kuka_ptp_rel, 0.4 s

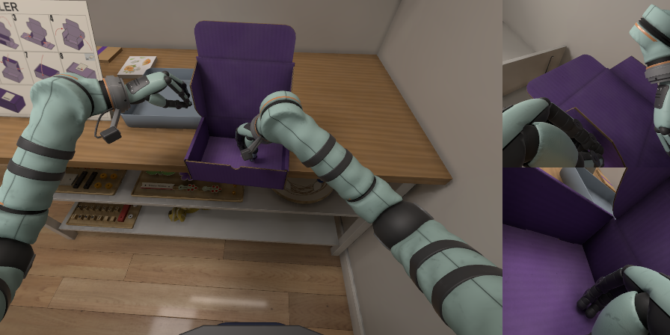R joints 62 19 -34 94 64 -101 54, 568 11 855, 0 0 -100, 84 55 1, 31, tips 14 17 104, 17 61 105, 3 61 105. L joints 46 43 -6 101 105 -63 -13, 593 145 992, 36 -55 -76, -40 64 -65, 0, tips 12 -34 104, 18 -41 105, 4 -41 105. Torso joints 176. Base. Head 0 40. Camera 185 0 1285, 61 0 -79, 0 -100 0

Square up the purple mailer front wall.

R: PTP_REL {A1 2.16, A2 1.72, A3 2.15, A4 9.12, A5 4.95, A6 -11.48, A7 12.33}
R: GRIP(30.6)
R: SET_thumb({thumb_x -2.1, thumb_y -0.5, thumb_z 0.1})
L: PTP_REL {A1 -0.84, A2 12.40, A3 -2.58, A4 9.60, A5 -3.78, A6 -4.68, A7 18.94}
L: GRIP(29.3)
L: SET_thumb({thumb_x -0.5, thumb_y 19.3, thumb_z 1.3})
L: SET_index({index_x -0.2, index_y -22.2, index_z 0.2})
L: SET_middle({middle_x -0.1, middle_y -20.8, middle_z 1.0})
